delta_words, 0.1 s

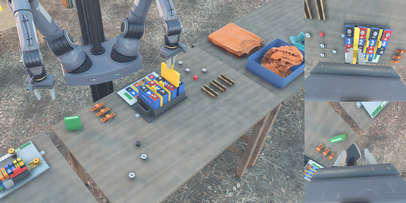R -499 997 987, 0 100 0, -100 0 -1, 57. L 96 986 1207, 1 100 -1, -77 0 -64, 11. Base. Camera 1213, 0 72 69, 100 0 0

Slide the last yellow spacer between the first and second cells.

R right 0 L right 1 down 29 tipaway 0 close 11 B500500500
